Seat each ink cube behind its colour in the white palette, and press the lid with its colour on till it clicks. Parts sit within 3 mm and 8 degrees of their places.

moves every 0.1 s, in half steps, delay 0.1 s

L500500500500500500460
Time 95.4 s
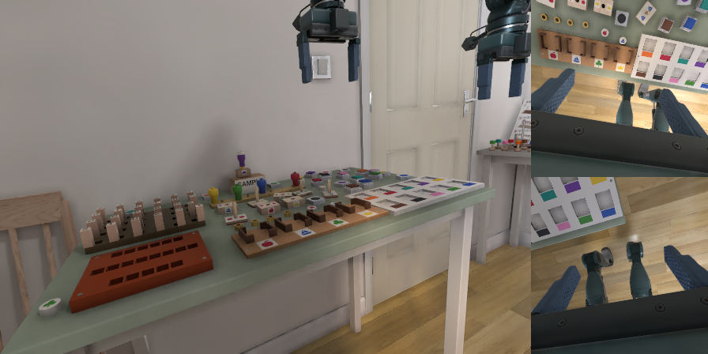C511 R634499400501600500593499536110e708456403 L533481391500600500593500536110e526442318

R504500502 L503506503500500500460
R511500503 L507516510500500500460
R522500506 L515536522500502500460
R535500508 L524558535500504500460
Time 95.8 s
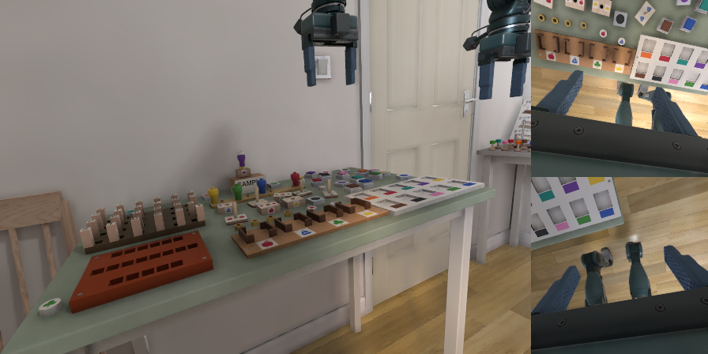C511 R636499400501600500593499536110e709456403 L534484392500600500593500535086e526442319

R546500512 L531576545500504500467
R555500515 L535584549500504500500
R562500516 L536588551500506500500
R567500517 L536590554e525532550
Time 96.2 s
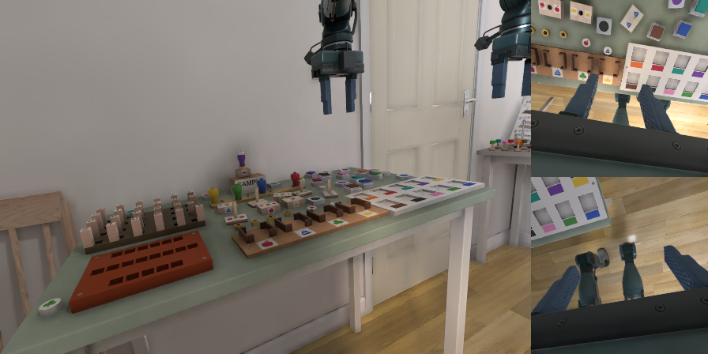C511 R646499403501600500593499536110e718458401 L541500402500600499595500532049e528448327

R570500520 L536590554503504500500e528532551
R569498518 L536588551503506500500
R567498517 L534592548500506500500
R564500517 L534594548500506500500
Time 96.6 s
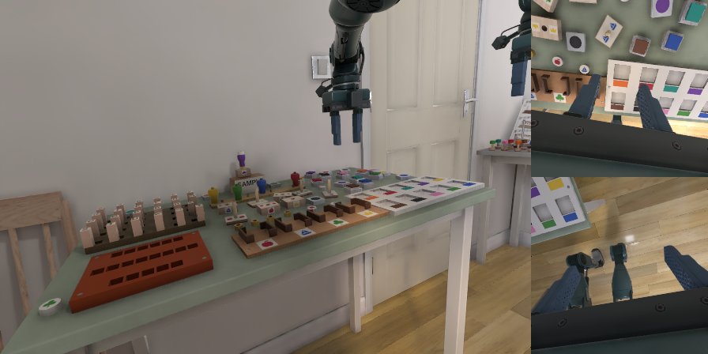C511 R661499407501600500593499536110e732461396 L549520413500600500596500529049e534456339

R556500516 L527586541
R548500513 L522578529503504500500
R535500508e528500480 L512558519
R524500505 L507538510
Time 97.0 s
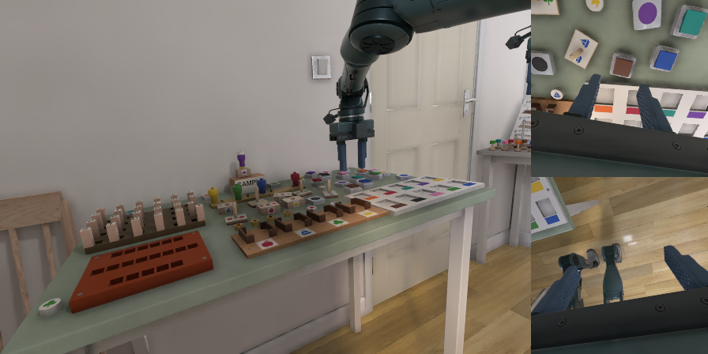C511 R673499410501600500593499536110e741464390 L555538421500600500597500525049e542467349

R514498503 L501520504
hold
L500500500
hold
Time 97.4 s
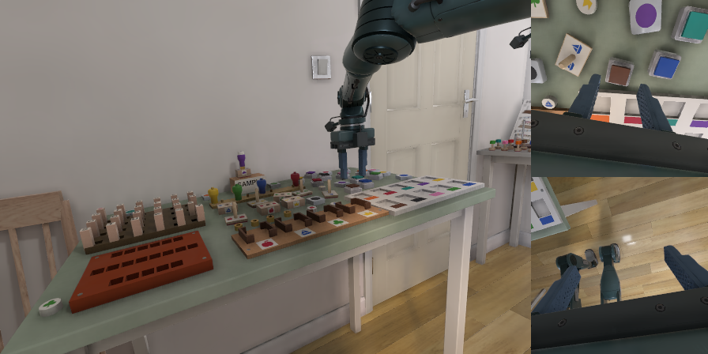C511 R676499411501600500593499536110e744463388 L555542422500600500597500525049e543470350

hold
L499510501
L498526504500502500500
L498536504
L499538501
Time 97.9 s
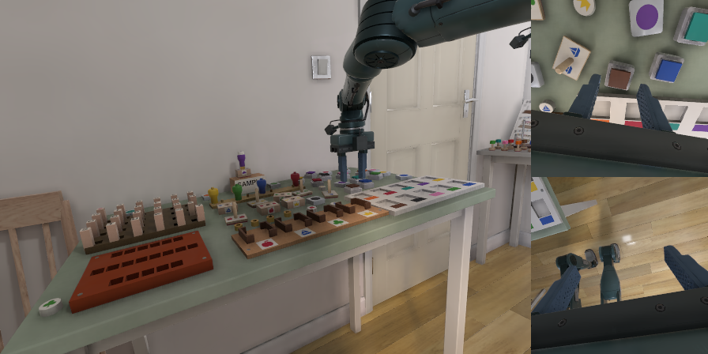C511 R675499411501600500593499536110e744463388 L555546423500600500597500525049e544472350

L497532500
L500522500
L501512501
hold
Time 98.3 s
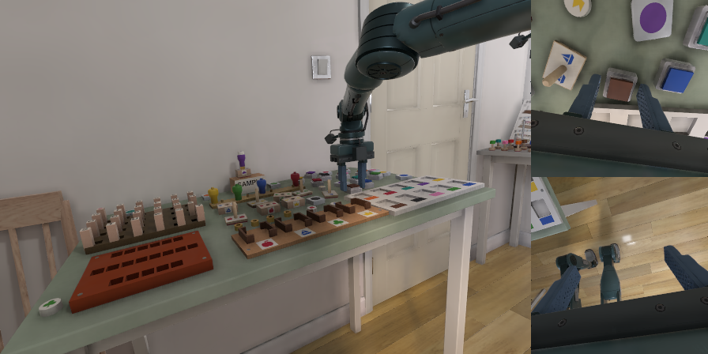C511 R675499411501600500593499536110e744463388 L555552423500600500597500524049e545476351

hold
L500500500500500500478
hold
hold
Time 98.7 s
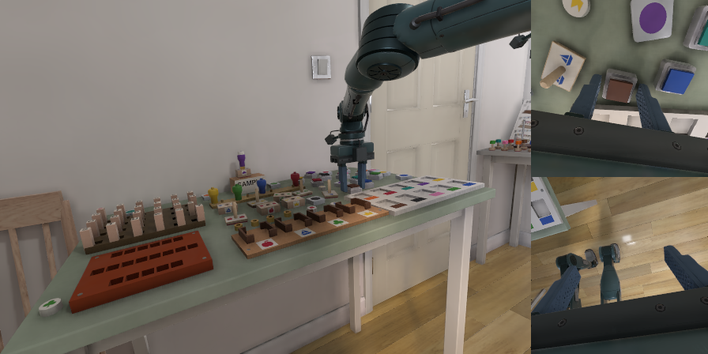C511 R675499411501600500593499536110e744463388 L555552423500600500597500524042e545476351

hold
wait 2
L500490497
L500478494
L504470475500496500500
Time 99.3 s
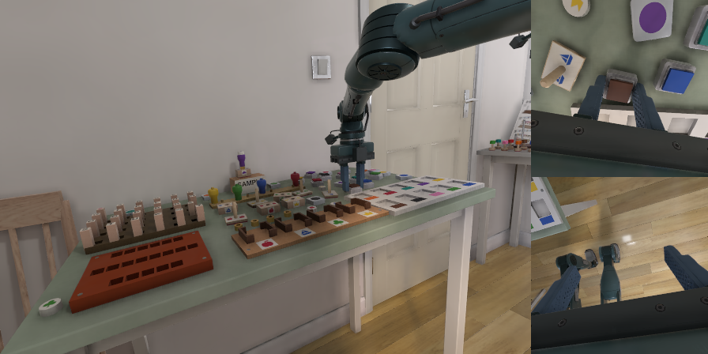C511 R675499411501600500593499536110e744463388 L555551423500600500597500524036e545476351

L510470449500492500500e456460464
L514478424499490499500e447456451
R500500500 L518488410499488499500e445462444
L518494404499488499500e450470443
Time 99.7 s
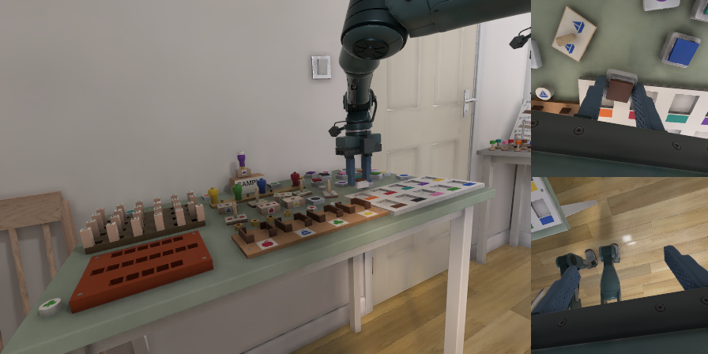C511 R676499411501600500593499536110e744463388 L557545413500600501596500529036e536468344

L518496407499488499500
L516500420497490500500
L512504437499492501500
L509510459
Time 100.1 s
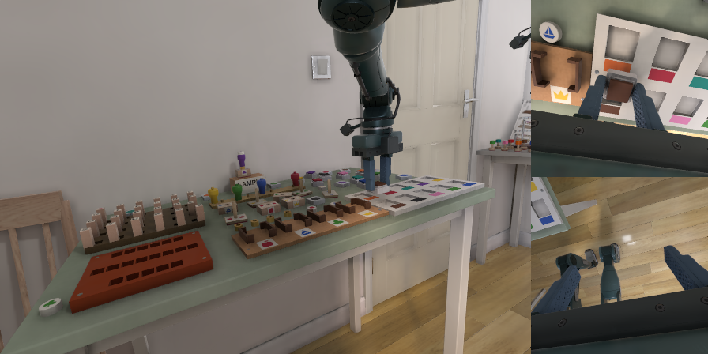C511 R675499411501600500593499536110e744463388 L560544393500600501593500537036e527462332

L505510479500498500500
L502508490
hold
hold
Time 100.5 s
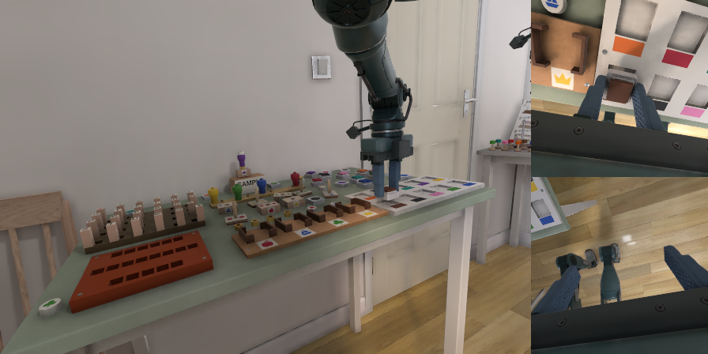C511 R675499411501600500593499536110e744463388 L562546387500600500592500539036e525462329

hold
L501508501
L501516501
L501516501
L500514500
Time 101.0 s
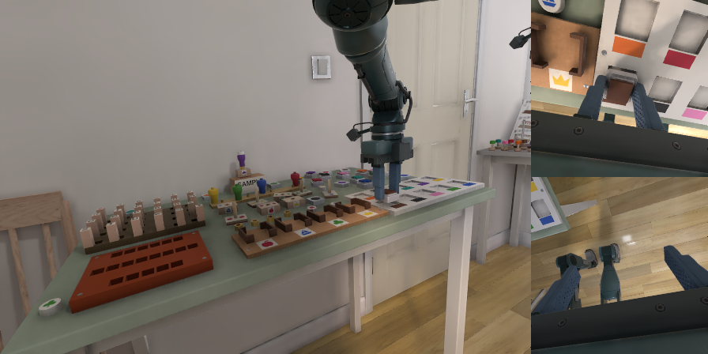C511 R675499411501600500593499536110e744463388 L562548387500600500592500539036e525463330

L500512500
L500510500
hold
hold
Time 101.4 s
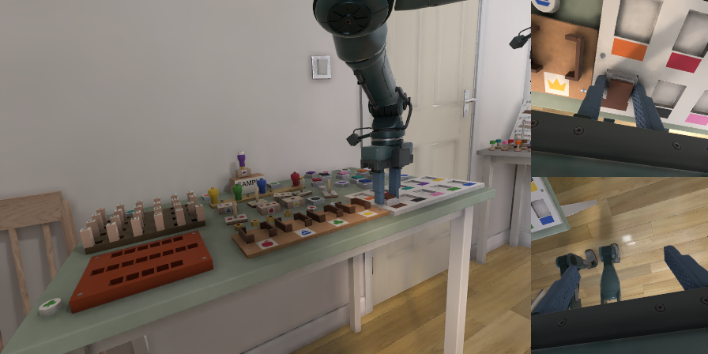C511 R675499411501600500593499536110e744463388 L562551387500600500592500539036e525465330

hold
L500502500500500500512
hold
hold
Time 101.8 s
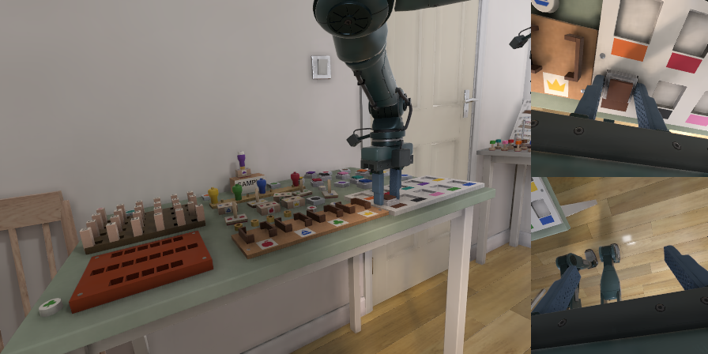C511 R675499411501600500593499536110e744463388 L562551387500600500592500539045e525465330

hold
L500494500
L501486499
L500472500
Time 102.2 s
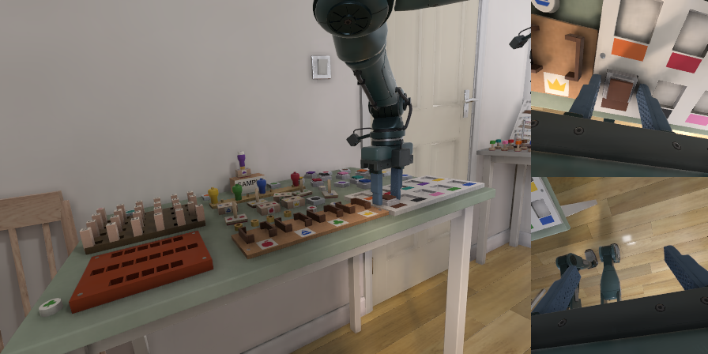C511 R675499411501600500593499536110e744463388 L562550387500600500592500539048e525465330

L500460500
L500458500
L500470500e500480494
L500484500
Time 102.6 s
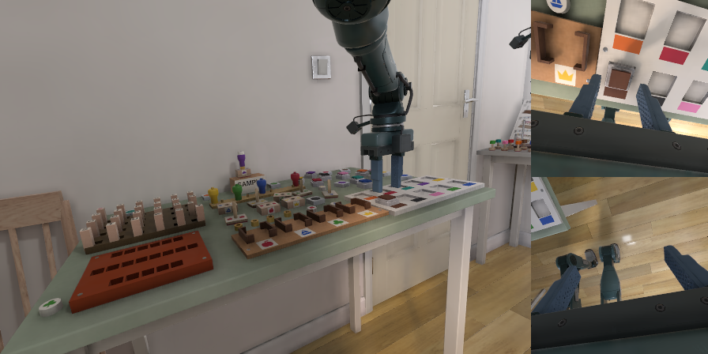C511 R675499411501600500593499536110e744463388 L562542387500600501592500539048e524462328

L500494500
hold
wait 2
B500501499
B501504494
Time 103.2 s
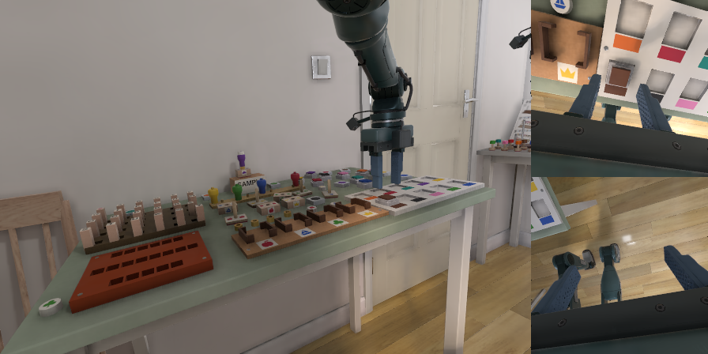C511 R675499411501600500593499536110e744463388 L562541387500600500592500539048e525460328

B502508488
B504512481
B505517475
B506521469
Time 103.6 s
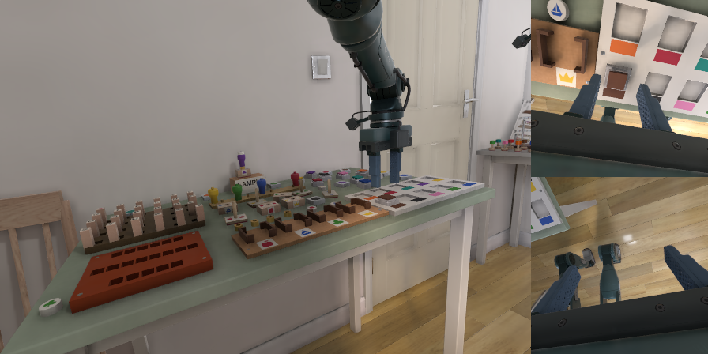C511 R676499409501600500594499533110e744463385 L562541390500600500593500536048e522460332

B507524464
B508527459
B509529455
B509532451
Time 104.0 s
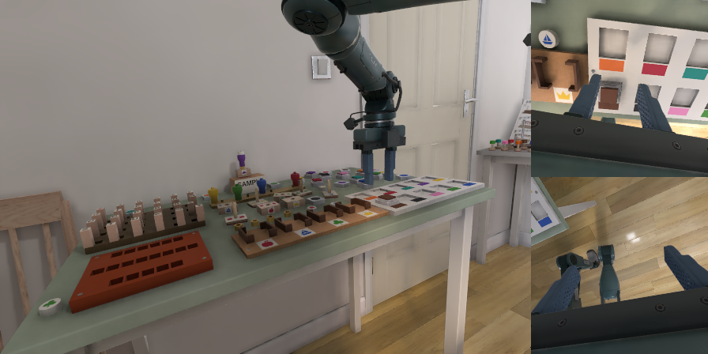C511 R677499405501600500597499523110e742463373 L562541398500600500597500526048e516460344

B510534448
B511536446
B512537444
B512537444
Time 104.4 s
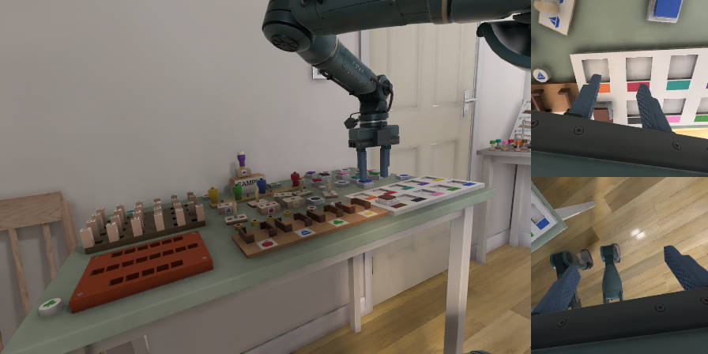C511 R679499398501600500600499507110e738463357 L563541409500600501599500511048e510460363

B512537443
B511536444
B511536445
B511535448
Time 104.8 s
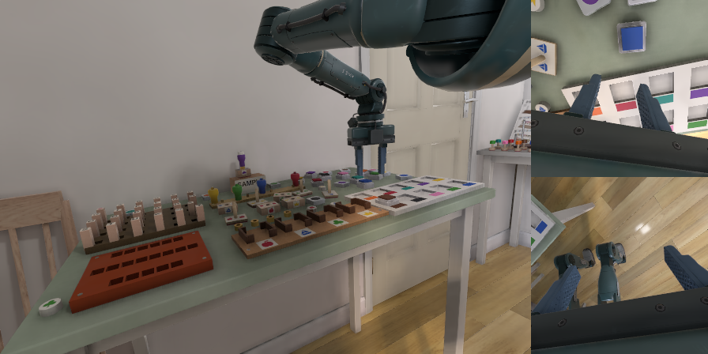C511 R679499390501600499599499490110e730463340 L567541421500600500600500494048e507460385

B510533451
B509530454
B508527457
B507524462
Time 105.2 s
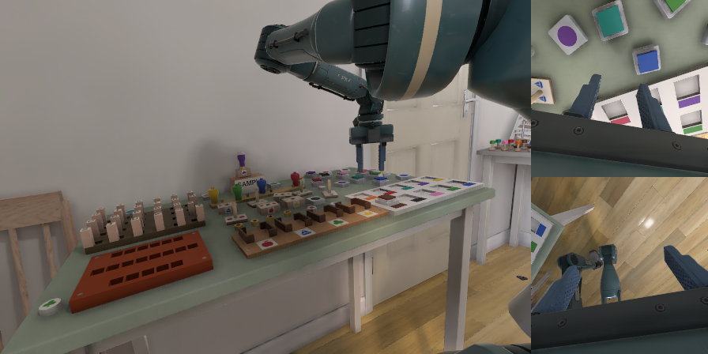C511 R677499384501600499597499475110e720463326 L571541431500600501598500479048e507460405

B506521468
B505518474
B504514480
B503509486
